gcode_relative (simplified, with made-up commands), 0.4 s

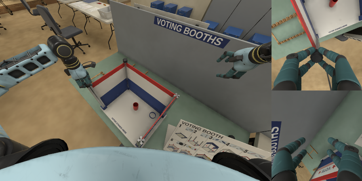R 487 -397 478, 52 -7 -85, -85 0 -52, 56, tips 19 -37 131, 19 36 131, -19 36 131, -19 -36 131. L 429 309 366, 0 0 -100, -89 -46 0, 6, tips 19 11 130, 19 -11 130, -19 -11 130, -19 11 130. Base. Camera 124 5 781, 55 4 -83, 7 -100 0

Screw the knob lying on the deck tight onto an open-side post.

T1 G91 G1 X0.0 Y0.0 Z0.0 A0.0 B0.0 C0.0 S56.9
T2 G91 G1 X1.1 Y0.8 Z0.0 A0.0 B0.1 C-38.7 S0.0
